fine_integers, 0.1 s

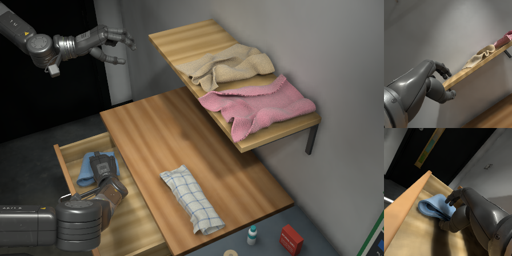R 483 65 713, 6 54 -84, 8 83 55, 50, tips 15 14 124, 24 79 125, 6 79 125, -10 41 66, -21 39 59. L 630 75 1126, 79 -21 -57, -55 15 -82, 40, tips 15 -19 124, 24 -75 125, 6 -75 125, -10 -40 66, -21 -39 59. Base. Camera 348 -911 1771, 32 66 -68, 89 -45 -1
48264,6455,71334,1417,29702,8827,5028,1485,1392,12426,2370,7899,12509,633,7940,12519,-986,4054,6571,-2132,3938,5916,62987,7489,112593,-14473,18822,-9758,4016,1479,-1939,12435,2379,-7451,12542,648,-7458,12530,-984,-4035,6575,-2108,-3931,5936,0,0,0

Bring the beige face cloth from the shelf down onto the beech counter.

48213,5539,71521,1426,29708,8836,5044,1465,1371,12414,2373,7891,12512,637,7933,12523,-1000,4062,6526,-2109,3930,5921,62986,7464,112594,-14476,18820,-9762,4034,1491,-1945,12435,2377,-7455,12540,645,-7462,12526,-992,-4038,6534,-2075,-3936,5939,2,0,0
